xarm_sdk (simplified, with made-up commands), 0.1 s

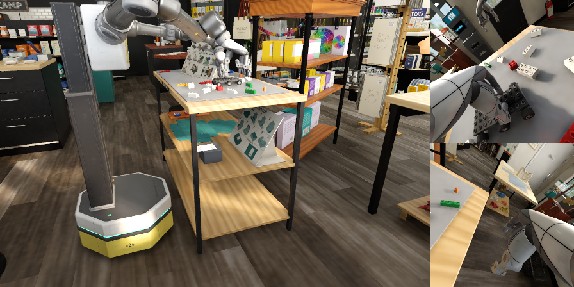R 559 -429 992, 0 0 -100, 97 -26 0, 55, tips 11 2 134, 16 100 136, 7 47 80, -11 44 71. L 652 36 906, 1 -4 -100, -5 100 -4, 11, tips 17 -32 122, 18 -71 124, 7 -48 73, -11 -45 66. Base. Camera 85 -1538 1167, 29 88 -38, 95 -32 -2
right.set_servo_cartesian([559.1, -429.2, 991.6, -179.8, -0.2, 75.1])
right.set_gripper_position(451)
right.move_thumb(10.7, 2.3, 133.9)
right.move_index(16.4, 99.9, 135.6)
right.move_middle(6.6, 47.2, 79.9)
right.move_ring(-10.7, 43.6, 71.5)
left.set_servo_cartesian([652.5, 36.3, 906.3, -177.6, 0.2, -177.1])
left.set_gripper_position(93)
left.move_thumb(16.6, -31.6, 122.1)
left.move_index(17.7, -70.7, 123.9)
left.move_middle(7.1, -47.6, 73.4)
left.move_ring(-10.9, -45.2, 65.8)
base.move(0.0, 0.0, 0.0)

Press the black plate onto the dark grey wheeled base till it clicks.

right.set_servo_cartesian([559.1, -429.2, 991.4, -179.8, -0.2, 75.1])
right.move_thumb(10.1, 1.7, 133.8)
right.move_index(16.4, 100.5, 135.5)
right.move_middle(6.6, 47.3, 79.1)
right.move_ring(-10.6, 43.6, 71.5)
left.set_servo_cartesian([652.7, 36.4, 910.0, -179.2, 0.3, -177.1])
left.set_gripper_position(98)
left.move_thumb(16.6, -31.9, 122.1)
left.move_index(17.8, -70.2, 123.9)
left.move_middle(7.1, -47.0, 79.5)
left.move_ring(-10.9, -43.6, 70.8)
base.move(0.0, 0.2, 0.0)
